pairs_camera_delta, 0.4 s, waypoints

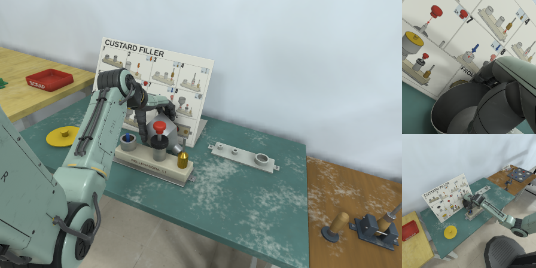R -161 -27 792, 4 75 66, 41 -62 67, 108, tips 20 -5 150, 28 124 149, 5 120 151, -16 120 146. Camera 545, 11 -81 -58

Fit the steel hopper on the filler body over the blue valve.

position x=+1 y=-24 z=-14 rotation rx=+2.3 ry=-5.6 rz=+4.1 grip=-15 thumb thumb_x=+0 thumb_y=+32 thumb_z=+3 index index_x=-1 index_y=-21 index_z=+4 middle middle_x=+0 middle_y=-13 middle_z=+0 ring ring_x=+0 ring_y=+0 ring_z=+0
